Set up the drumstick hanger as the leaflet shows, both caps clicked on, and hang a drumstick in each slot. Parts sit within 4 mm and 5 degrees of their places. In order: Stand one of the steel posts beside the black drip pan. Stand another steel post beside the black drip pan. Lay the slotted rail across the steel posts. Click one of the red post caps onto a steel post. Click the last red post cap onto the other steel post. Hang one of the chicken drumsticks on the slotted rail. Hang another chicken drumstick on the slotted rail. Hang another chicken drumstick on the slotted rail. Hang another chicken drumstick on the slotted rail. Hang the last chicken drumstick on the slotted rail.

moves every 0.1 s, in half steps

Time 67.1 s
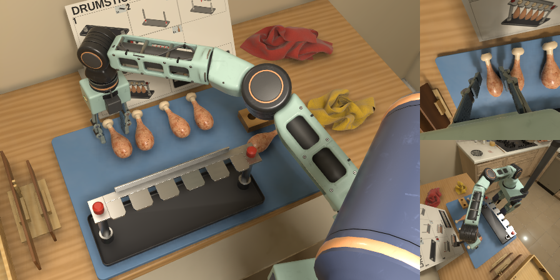C555 R457745424500600500586500550049e539669395

R500516500
hold
hold
R500500500500498500476
hold
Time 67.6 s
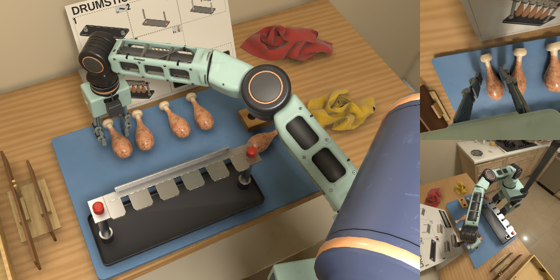C555 R457748425500600500586500551042e539670396

R500500500500500500500
hold
hold
hold
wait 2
R500486500e503500501
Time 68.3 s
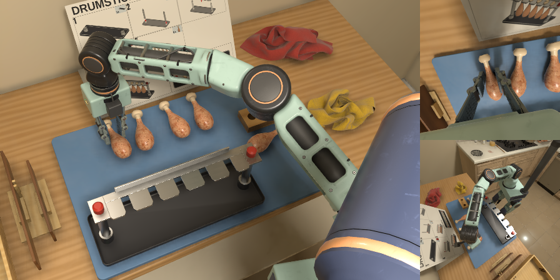C555 R457748425500600500586500551028e539670396

R500470500
R501452497
R501436495500502500500
R504416491500504500500
R506402487500504500500
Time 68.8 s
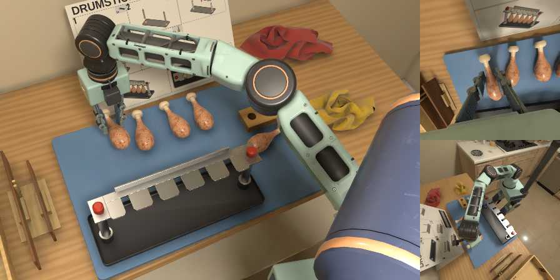C555 R457736424500600500587500550028e540663394

R507398484499504498500
R508398482499506498500e501464481
R508398479500508500500
R513400479500508500500
R511414480499506498500
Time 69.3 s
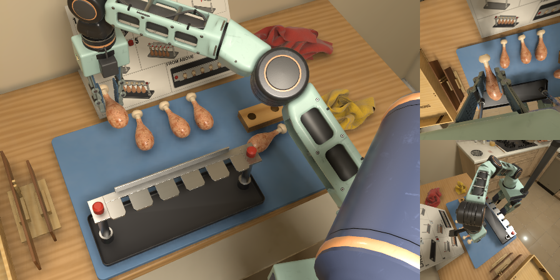C555 R459708419500600500589500545028e541651389

R507432484499504498500
R505450488
R504464491500502500500
R501482495
hold
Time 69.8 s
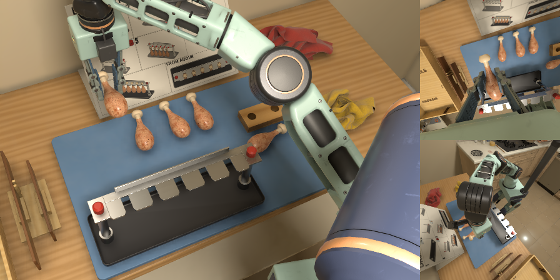C555 R461693415500600500591500542028e539646384

hold
hold
B500498502
B499494506
B498487512
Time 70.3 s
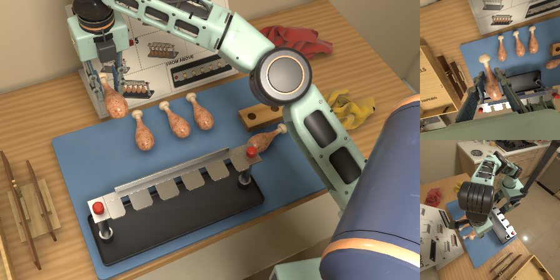C555 R461693414500600500590500543028e540646384

B498480519
B498475524
B497471528
B497468531
B497466533
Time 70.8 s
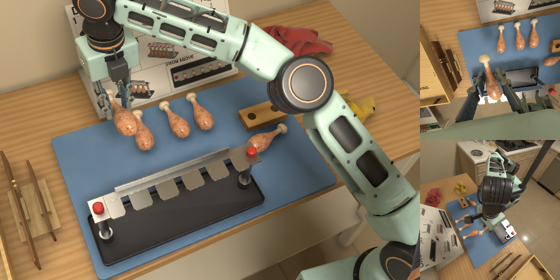C555 R467693402500600500585500552028e548647380

B497466533
B496467532
B497470529
B497473525
B498479520
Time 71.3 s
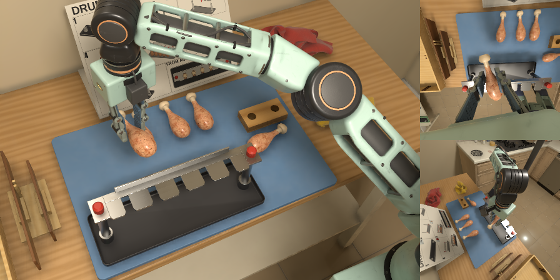C555 R475693390500600500579500561028e558646377

B498485515
B499492509
hold
hold
hold
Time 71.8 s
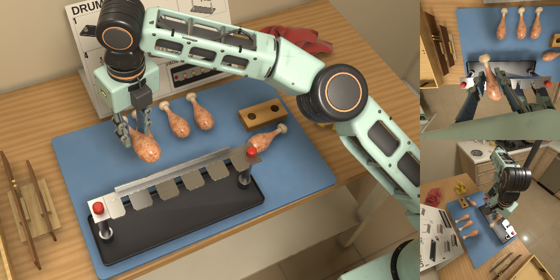C555 R476693387500600500578500563028e560646376

hold
hold
R500500485506508505500
R499500467513516509500
R498500444521520515500
R497506426531524520500
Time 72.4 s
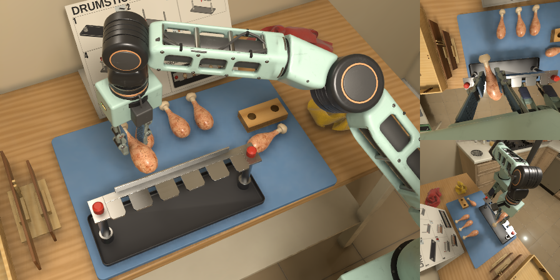C555 R476693383496600507583499556028e566640377

R497512403545526524500
R496520388554524528500e504442422
R498534388563520529500e478464402
R504546401567514528500e453492391
R510558414571508529500e435520386
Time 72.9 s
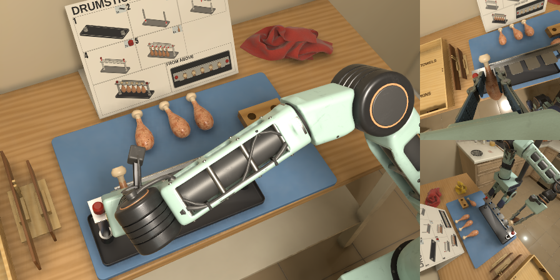C555 R476701354477576561593499537028e565628355

R515568429571504529500e422550390
R519578457569500528500
R517584478569496528500e429584387
R512572499559492524500e449580390
R509556510548492521500e466574406
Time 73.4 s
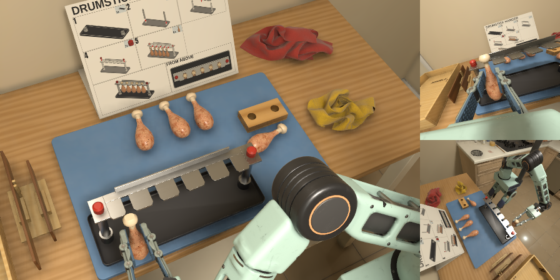C555 R479721343462515591592500538028e546647325

R504540520534494517500e480560431
R498526521524494510500e488542453
R498510513512498505500e496520478
hold
hold
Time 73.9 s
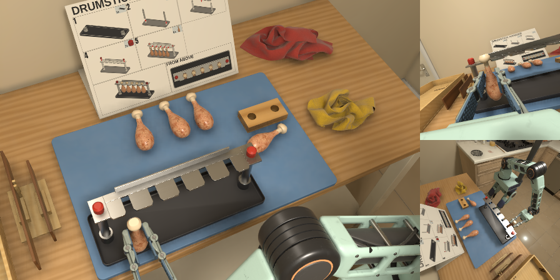C555 R480727347458493591591500542028e542657314

hold
hold
hold
hold
R497500511
R492502521499500502500e501498496
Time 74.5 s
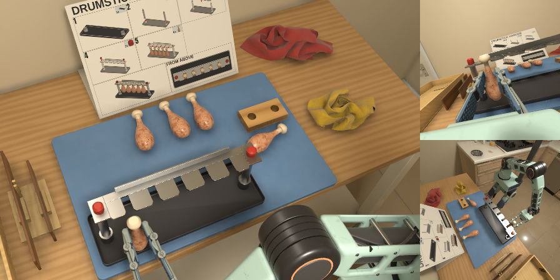C555 R479727347458494591591500542028e542656314

R488502531497500505500e504494491
R485500534e502496499
R484500536
R484500536
R486502529
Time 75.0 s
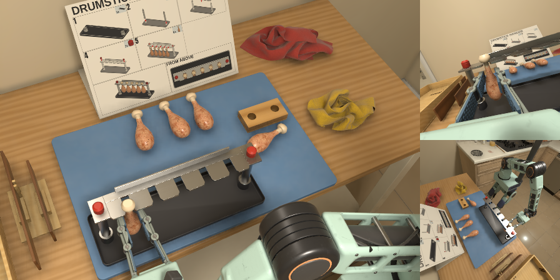C555 R475727357459494591591503542028e542656315

R491504519
R495504512
R497504505
hold
hold
hold
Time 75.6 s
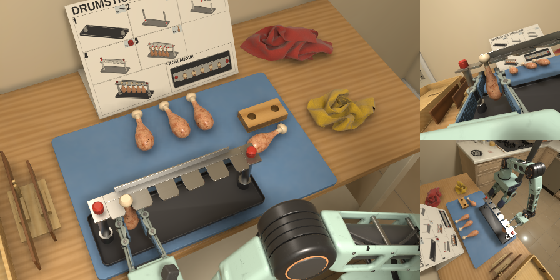C555 R474728360459494591591503542028e542657317

R500502500498500501513
hold
R500502500500500500500
hold
hold
hold
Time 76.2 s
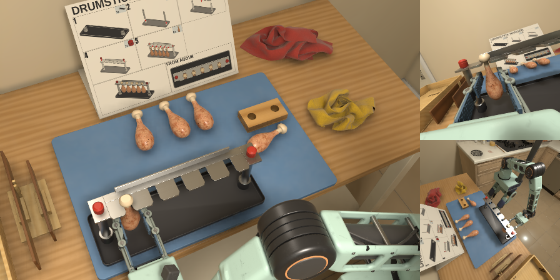C555 R474729360459494591591503542041e542657317

R503500495
R505500490
R509498481
R511498474501500498500
R515496466499500496500
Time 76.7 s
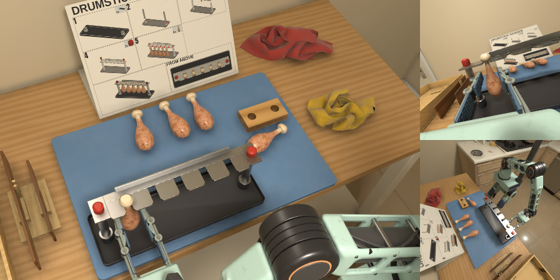C555 R476728355458494591591502542041e542656315

R522490460494502495500
R524472462488502495508
R525454472481504491500
R524438491471508486500
R522424512459512481500
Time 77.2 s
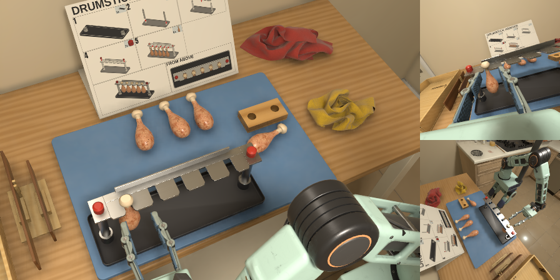C555 R483717348463515591593501538049e550641316

R518424539452514479500e578390579
R514436563448514480500
R510454583446512480500
R508470598445510483500
R509490608445506485500
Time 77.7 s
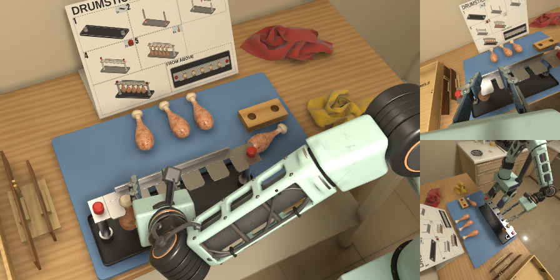C555 R486704369479563574596500527049e572617338

R509506610450502486500
R514518611455498488500
R521528608461496488500
R527536607466494489500
R530542604471494492500
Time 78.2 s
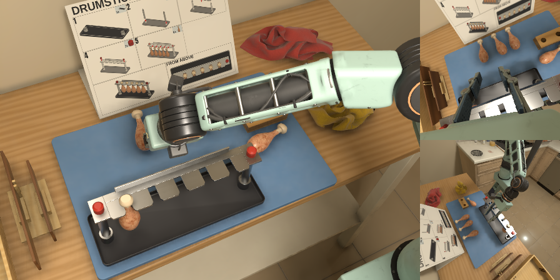C555 R492711399487589544596500529049e582616358

R532546601472494491500
R533546599474492491500
R533548599475492493500
R534548601477494492500
R533548599476494490500
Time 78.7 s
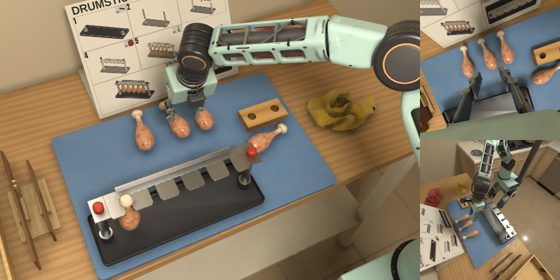C555 R501723426492598520594500535049e585627381

R533546597476492490500
R533544592479492492500
R527538579481494493500
R520530561486496494500
R512522542490498495500
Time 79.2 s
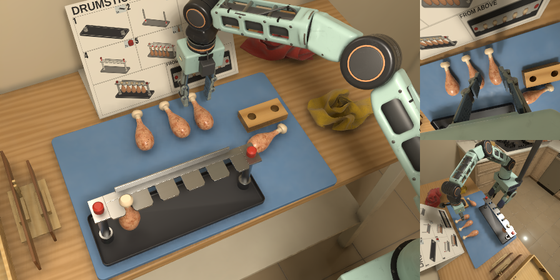C555 R508734447499600501592501540049e582648398

R507512525
R503504512499500498500
hold
hold
hold
R500500500
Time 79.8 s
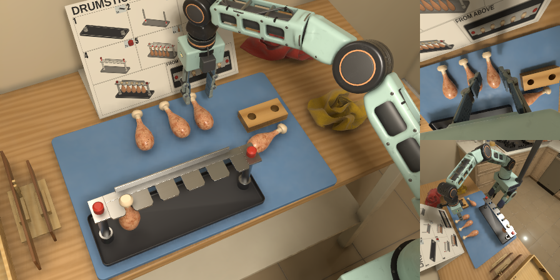C555 R509734449500600500592500540049e580652399

hold
hold
R500516500
R500534500
R501548502
R501550502
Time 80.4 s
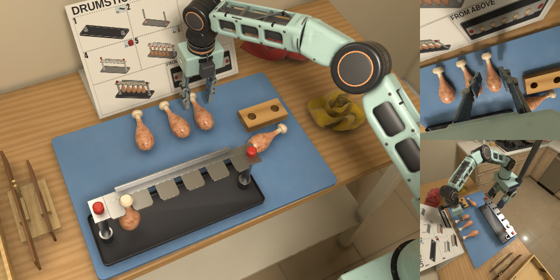C555 R509741449500600500592500540049e580655400

R500544500
R500532500
R499516498
R500506500
hold
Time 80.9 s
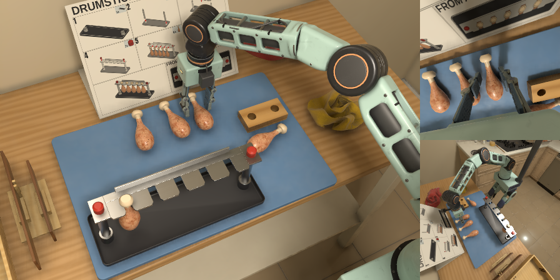C555 R509748449500600500592500540049e579657401

R500500500500500500476
hold
hold
hold
hold
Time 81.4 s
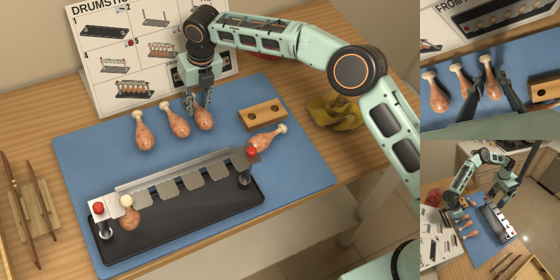C555 R509748449500600500592500540028e579657401

hold
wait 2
R500484500
R499466498
R499448488502502501500
R497436476504504501500
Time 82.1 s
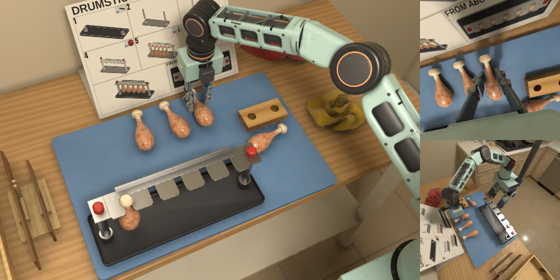C555 R509742448500600501592500540028e580653400

R493422460505506503500e520440477
R490416445507508504500
R487420429511510503500
R483420413511512503500
R483424407512514505500
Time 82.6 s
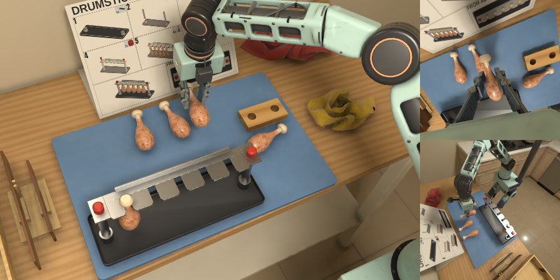C555 R505720432497599510595500532028e586633388

R486426410514514504500
R484426409513514502500
R481428406513514502500
R483434407515512502500
R483438405520512503500
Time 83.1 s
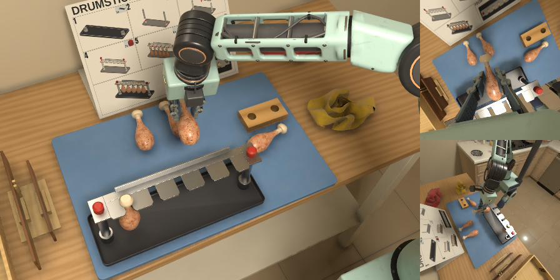C555 R501701406495597525598500519028e588617369

R481452401526512505500
R481466393537512506500
R484486390545512505500
R483504386554512505500
R486520387559510503500
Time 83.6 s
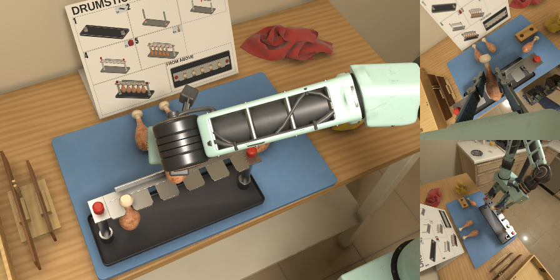C555 R496694378495580559600500508028e583612347

R490532395564504504500
R504546413564494506500
R517562430565486508500e423556431
R529580458564476511500e428564438
R535592484560468512500e429574442
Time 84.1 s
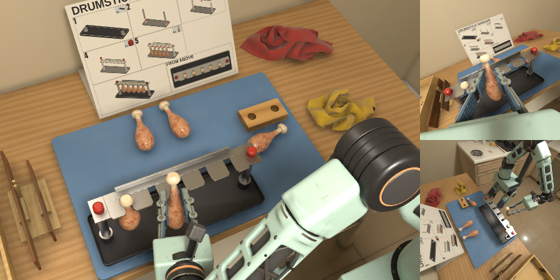C555 R498708356484531594599500517028e561626328

R536588502550466513500
R532578509541468513500e442584444
R523558514528476511500e462570442
R514540513517484508500e477552450
R507518508507494504500e490526474
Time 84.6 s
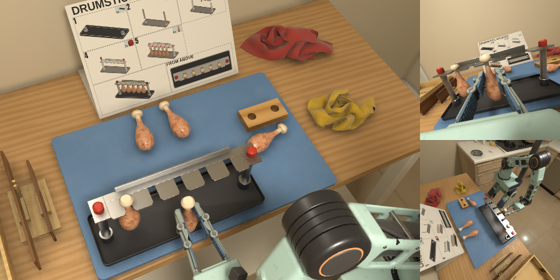C555 R506726358458495591591500542028e548645313

R504506505
hold
hold
hold
R500500500500500500500
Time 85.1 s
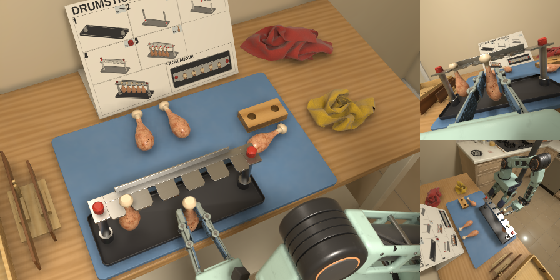C555 R506727359458494591591500542028e548646312

hold
hold
R496498509
R491498519499500502500
R488498529
R485500534499500502500
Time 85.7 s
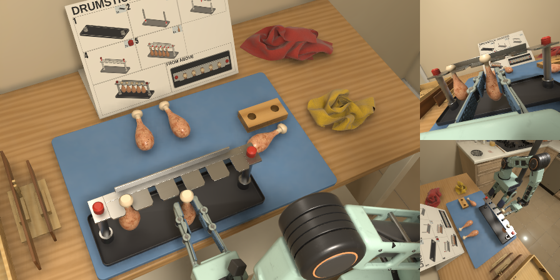C555 R504727362458494591591501542028e548646314

R484500538
R485502536
R487502527
R491504519
R495504510
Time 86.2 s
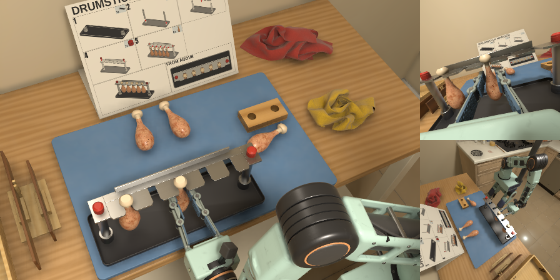C555 R501728371458494591591502542028e547646318

hold
R500502500
hold
hold
R500500500500500500513
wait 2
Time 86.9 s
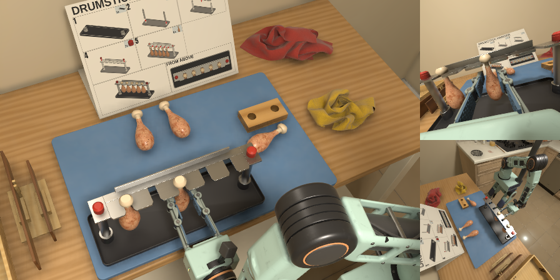C555 R500728371458494591591502542040e546647318

hold
R503500495
R505500490
R509500481
R512500471499500498500
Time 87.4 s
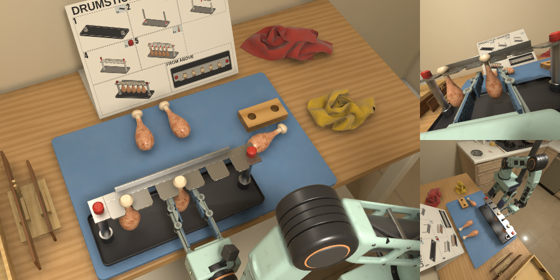C555 R502728369458494591591502542041e547647317

R516494464
R518486461500502500500
R514470463498508499508
R508448471495516497500
R503432489490524495500
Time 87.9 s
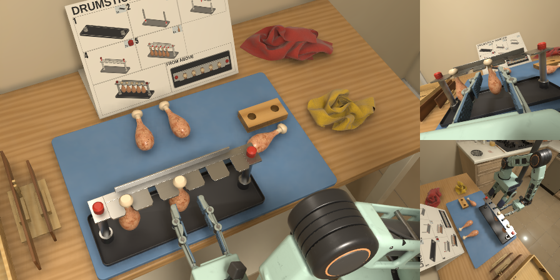C555 R505721359463497593593501537049e551640314

R501424510481534493500
R505430538473540493500
R512444561465542494500
R524462581457542496500
R537480598452540500500
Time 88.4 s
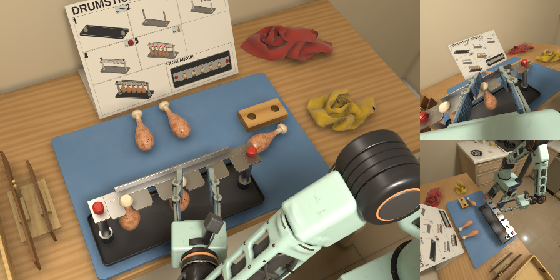C555 R508705371500526597600500500049e565623327

R543492604451536504500
R547494609450534508500
R551500608449532511500
R554506605450534515500
R555516596453534518500
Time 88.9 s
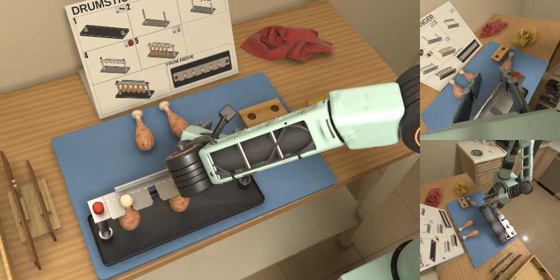C555 R522704400524568569595500467049e581613346

R558530583454532520500
R565544571456532521500
R572560562457534525500
R574570553460534528500
R576574546463534530500
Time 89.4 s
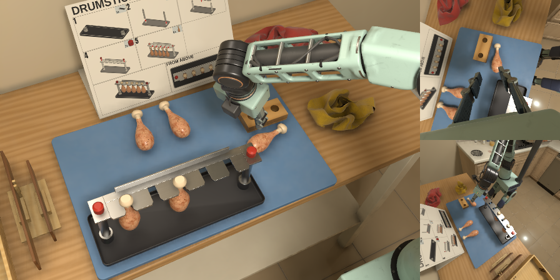C555 R540718419521594528580500439049e592611360

R573574543465532529500
R563564536472528527500
R550550529480522523500
R535534521486516517500
R520522513493510510500
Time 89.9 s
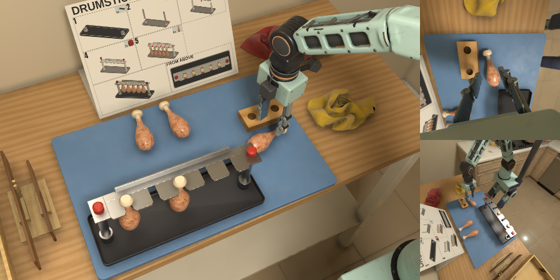C555 R555733428502600501563500422049e603614373

R507508504
R502500499500500500500
hold
hold
hold
R499510498500500500495
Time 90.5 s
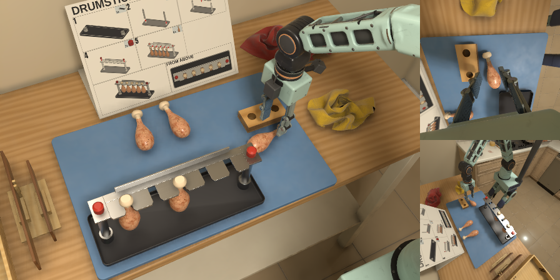C555 R556734429500600500562500421049e604614374

R501520498
R503528497500498500500
R503530495
R501530498
R500528500
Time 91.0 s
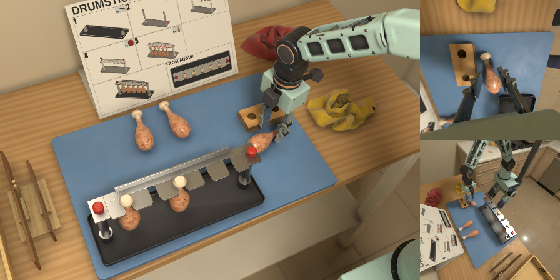C555 R557741428500600500562500422044e602616377

R500528500
R500526500
R500520500
R502516499
R500508500
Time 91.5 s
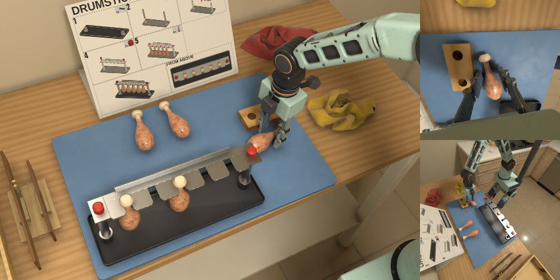C555 R557748428500600500562500422044e600619380

hold
hold
R500500500500500500482
hold
hold
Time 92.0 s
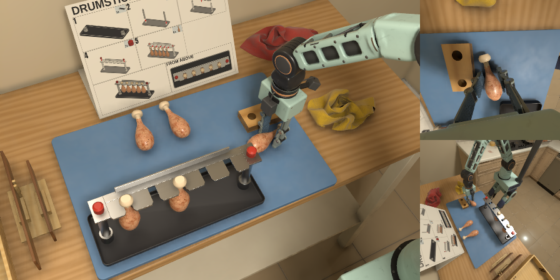C555 R557748428500600500562500422033e600619380

hold
hold
hold
R500484500
R500464500
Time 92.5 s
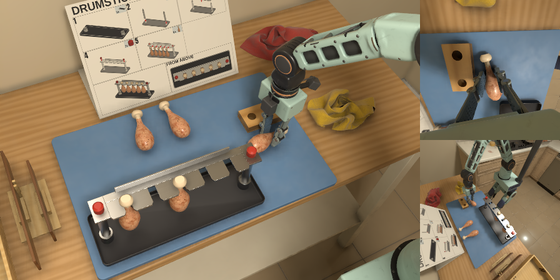C555 R557747428500600500562500422028e601618379

R494442495501500498500
R486426489505500494500
R475406480509500489500
R467394472512500484500
R461394466513500481500
